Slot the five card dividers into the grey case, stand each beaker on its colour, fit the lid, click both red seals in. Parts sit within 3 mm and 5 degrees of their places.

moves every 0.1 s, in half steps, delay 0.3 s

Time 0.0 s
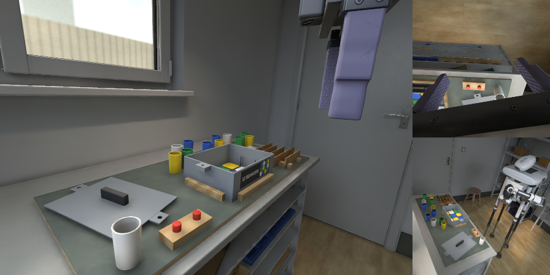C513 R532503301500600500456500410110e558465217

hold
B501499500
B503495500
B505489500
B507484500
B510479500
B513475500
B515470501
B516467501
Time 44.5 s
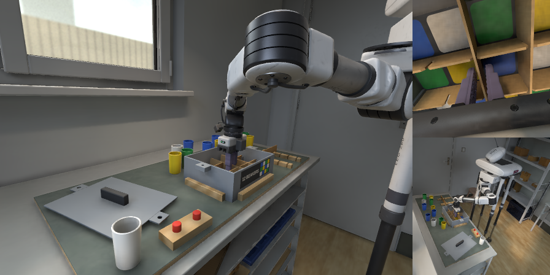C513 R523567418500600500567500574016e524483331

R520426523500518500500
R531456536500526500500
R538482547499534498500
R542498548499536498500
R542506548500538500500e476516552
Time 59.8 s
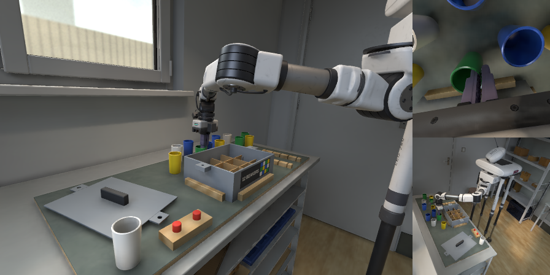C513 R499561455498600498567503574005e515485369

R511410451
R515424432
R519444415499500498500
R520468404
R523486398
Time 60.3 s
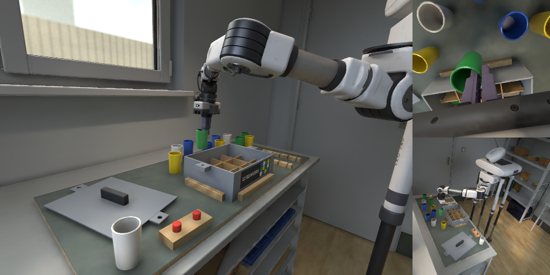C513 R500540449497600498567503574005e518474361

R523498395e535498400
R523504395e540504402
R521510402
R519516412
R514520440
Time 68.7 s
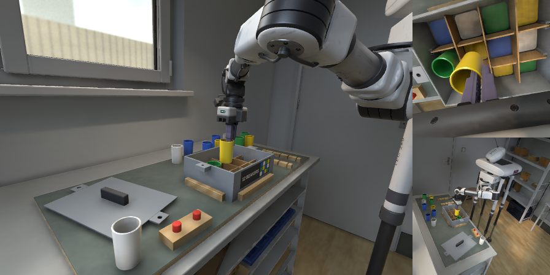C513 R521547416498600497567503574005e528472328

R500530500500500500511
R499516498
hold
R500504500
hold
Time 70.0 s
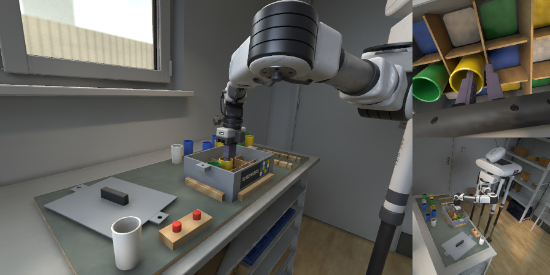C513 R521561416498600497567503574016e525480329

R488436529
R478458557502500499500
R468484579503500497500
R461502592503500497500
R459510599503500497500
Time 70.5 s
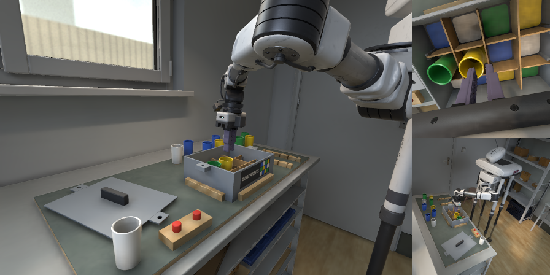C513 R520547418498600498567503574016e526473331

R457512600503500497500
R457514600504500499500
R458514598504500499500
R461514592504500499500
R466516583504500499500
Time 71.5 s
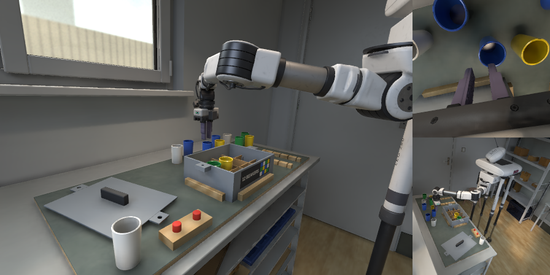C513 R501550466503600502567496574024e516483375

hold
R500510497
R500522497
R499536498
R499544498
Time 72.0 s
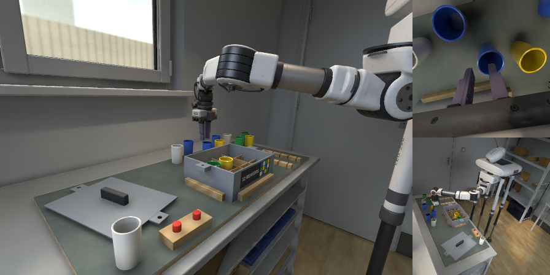C513 R499551468504600503567495574024e516484378

R500538500
R500524500501500502476
R500514500
hold
hold
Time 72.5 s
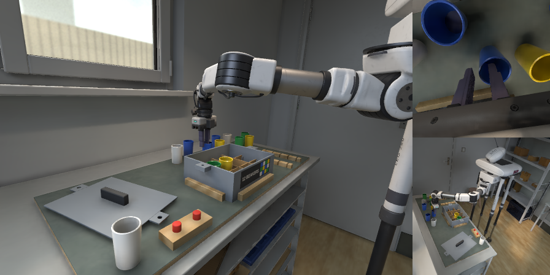C513 R499560467504600503567495574024e515488378

hold
hold
hold
R500486500
R502470499
R503444492
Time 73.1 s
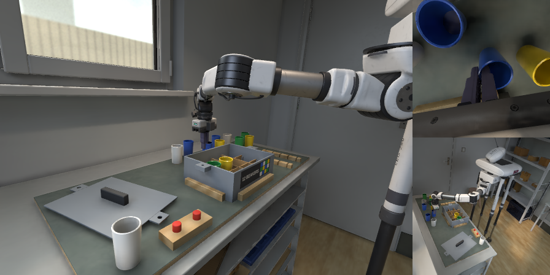C513 R499562467503600504567495574005e515489377

R505424485
R512412471
R519414455499500498500
R525428434e507466435
R531444420e511470419
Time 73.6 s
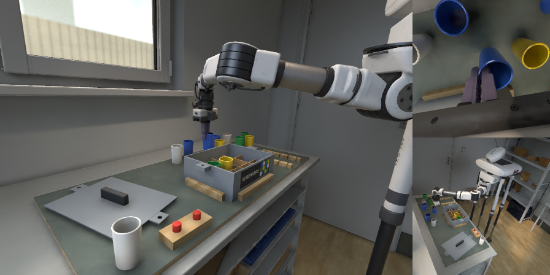C513 R500548465503600504567495574005e516483375

R535464412e516474409
R536478405e521482405
R538490401
R538498401
R538502401
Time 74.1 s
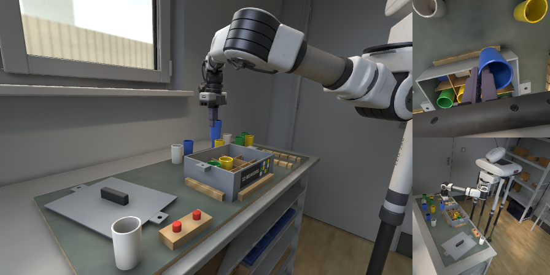C513 R508533445503600504567496574005e519473356

R540502402
R540504402
R538508403
R535512409
R531516420
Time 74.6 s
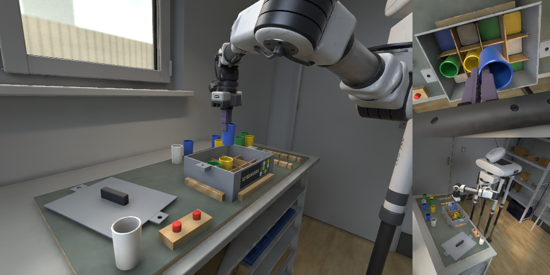C513 R518532418503600503567496574005e528471329

R521518445
R512518471
R505512490
R500504497
hold
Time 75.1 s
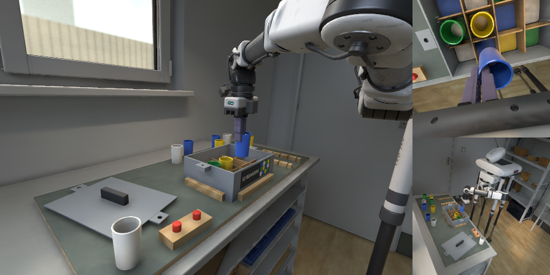C513 R526536398503600503567495574005e542474308

hold
R501514502
R501534502
R501562502
R500582500
R500580500
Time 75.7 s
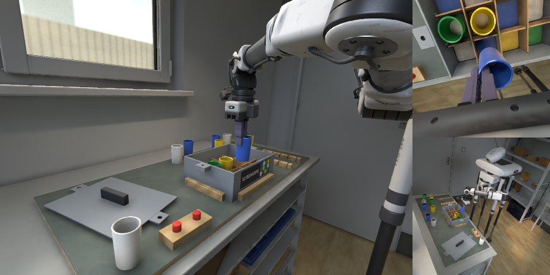C513 R526539397503600503567495574005e543475307

R500566500
R501546502
R500530500500500500512e494522502
R500514500
R500506500
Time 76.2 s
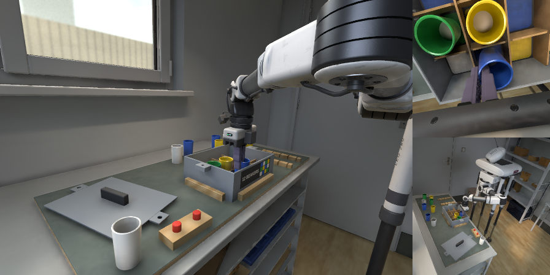C513 R526558397504600503567495574005e540483307

hold
hold
hold
hold
hold
R500486500
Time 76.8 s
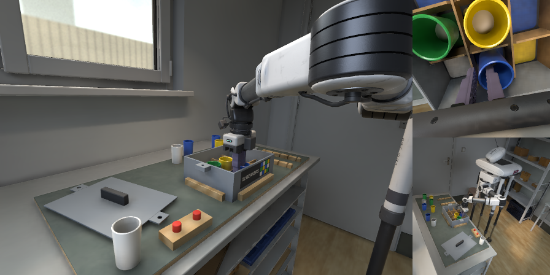C513 R526561398504600503567495574017e539486308

R500468500
R498444501
R494424505500500500508
R476424521
R455440539
R435470556
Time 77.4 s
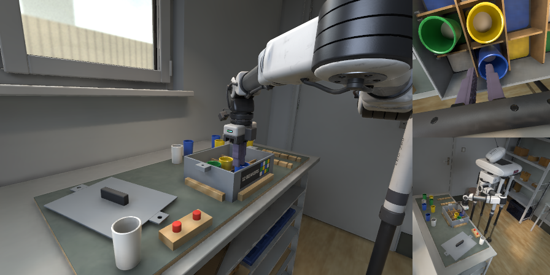C513 R526552398503600503567495574017e540483307

R424496566
R420510569
R420514569
R420514569
R418514571
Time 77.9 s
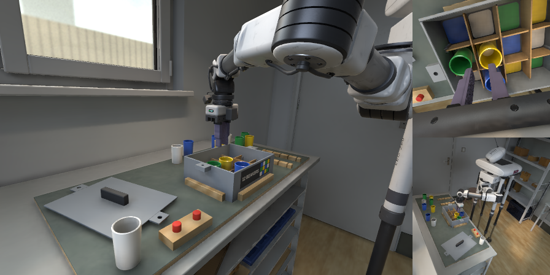C513 R511542411504600503567495574025e532477319

R420516569
R420516569
R419516568
R419518568
R423518564
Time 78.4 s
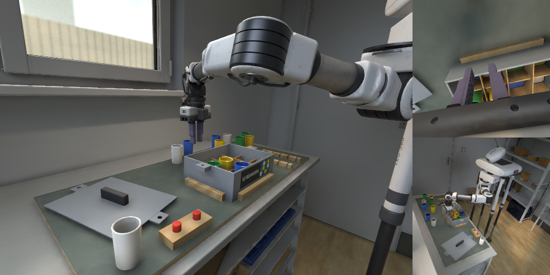C513 R489546430504600503567495574025e520481342

R434518558
R452516542
R470514523
R485508510
hold
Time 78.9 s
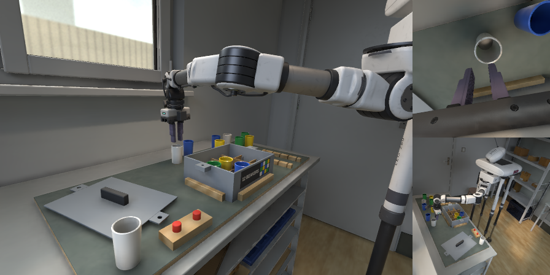C513 R470550447504600503567495574025e515487366

hold
hold
R500510497
R500522497
R499536498
R499542498
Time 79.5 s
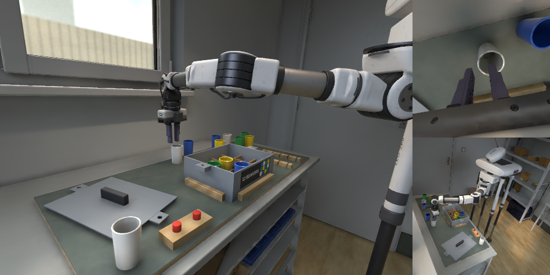C513 R467551450503600503567495574025e515489372

R500538500
R500526500500500500476
R500514500
hold
hold
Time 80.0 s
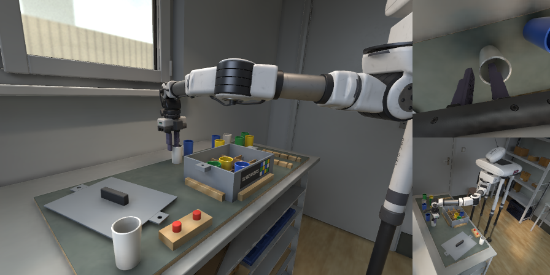C513 R467560449503600503567495574025e515493372

R500500500
hold
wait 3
R500488500
R502470499
R508442493
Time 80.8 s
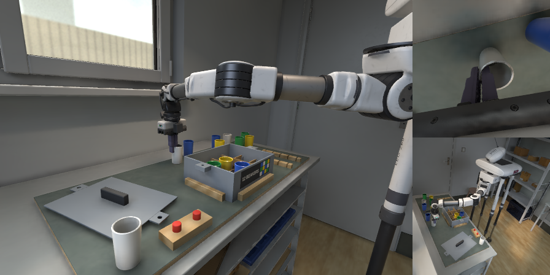C513 R467562449503600503567495574005e515494372

R520424483
R541426465
R559436449e510466420
R571448438e515470410
R576456434
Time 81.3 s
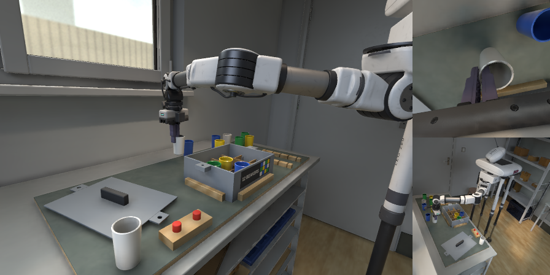C513 R470549447503600503567496574005e515488368

R577462433
R578466435
R576478434
R568492441
R545508463
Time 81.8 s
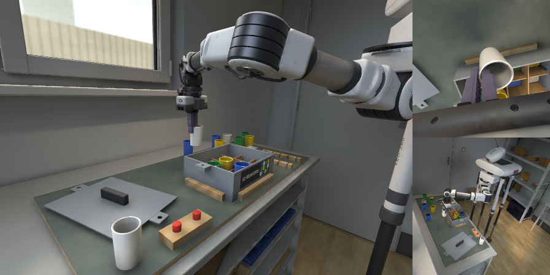C513 R490536429503600503567496574005e520478345

R522520483
R506518495
hold
hold
hold
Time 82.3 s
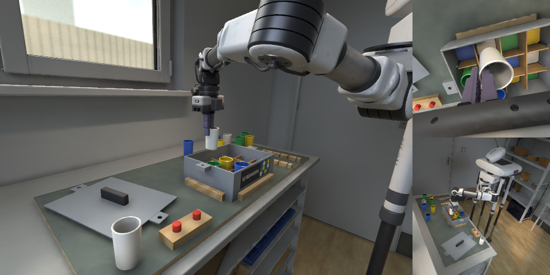C513 R502536419503600503567495574005e526476330

R501514502
R501534502
R501562502
R501582502
R500580500
R500566500
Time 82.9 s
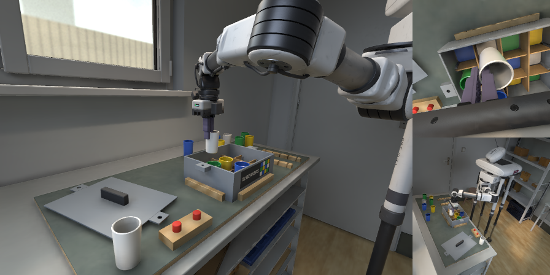C513 R502540419504600503567495574005e525478330

R500546500
R500530500500502500511
R500514500
R500504500
R500504500
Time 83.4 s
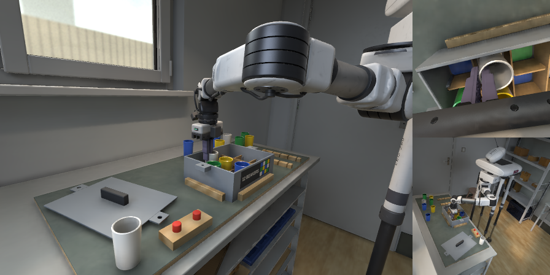C513 R502559419504600503567495574005e523487331

hold
hold
hold
hold
R500486500
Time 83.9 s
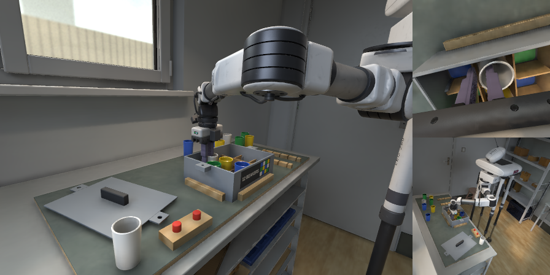C513 R502561419504600503568495574016e523488331

R500466500
R501436504
R503418513500498500508
R508426540
R512448572500500500500
R517480596
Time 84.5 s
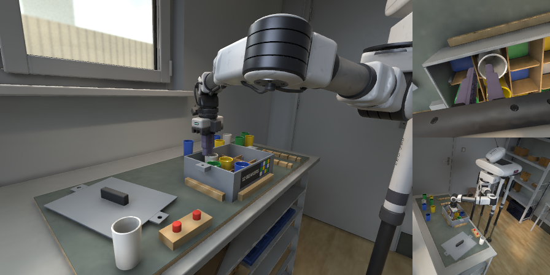C513 R502551420503600503567495574016e524484331

R521506606e469508596
R522518611e473516600
R522518611e480514605
R522518611e487514604
R522520608
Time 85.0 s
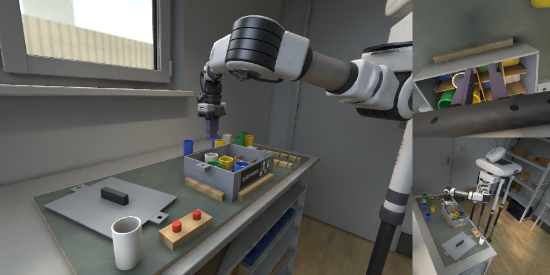C513 R507543442504600503567495574024e519479348

R521520604
R519520595
R514516568
R508512540501500502500
R503508519
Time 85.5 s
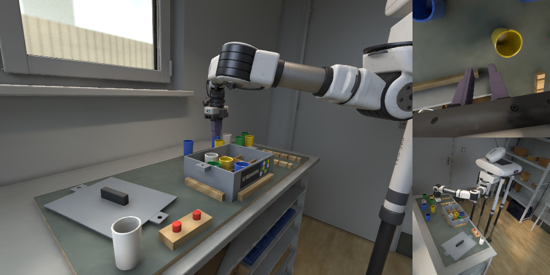C513 R513549471504600503567495574024e516483377

hold
R500500500
hold
hold
hold
R499510498
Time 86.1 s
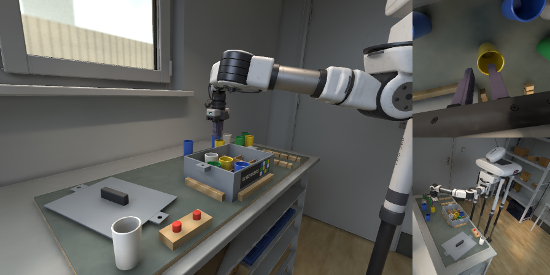C513 R514551479503600503567496574024e517485387

R497522500
R497536500
R497542500
R500538500
R500526500500500500476
R500512500
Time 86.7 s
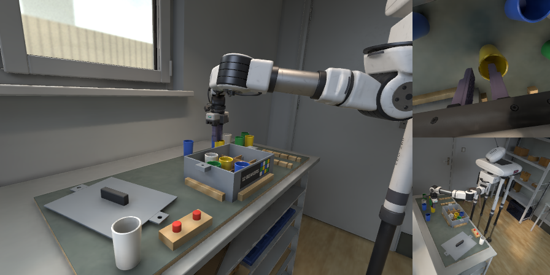C513 R514557479503600503567496574024e517487387

R500506500
hold
hold
R500500500
hold
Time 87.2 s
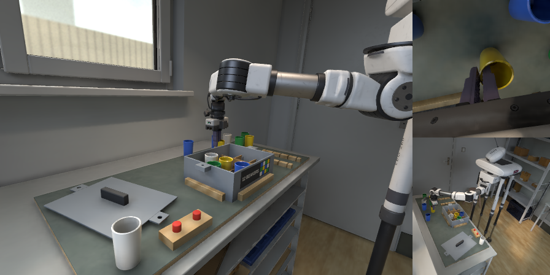C513 R514562479503600503567495574006e517490387

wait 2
R500488500
R502472499
R502448496
R502428487
R506416473
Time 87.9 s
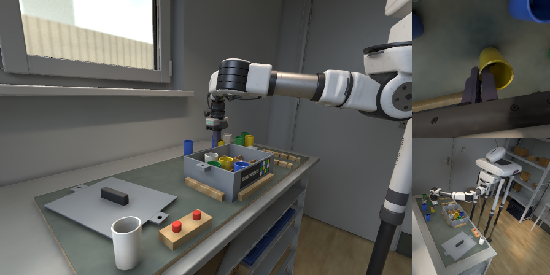C513 R514561479503600503567495574005e517490387

R511414458
R517428440
R521446424
R523468411
R525484407
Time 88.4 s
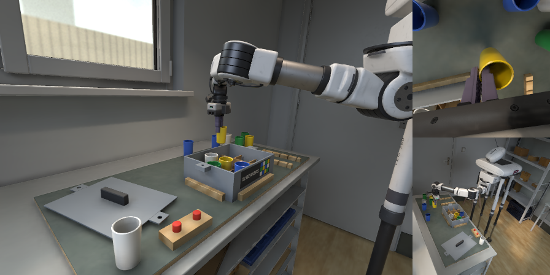C513 R515542473503600503567495574005e517480381

R526496411
R522506422
R515514447
R508518472e502514475
R502512490
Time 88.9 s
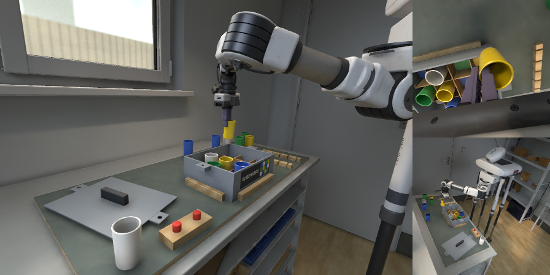C513 R522534450503600503567496574005e518473358

hold
hold
hold
R500516500
R498534501
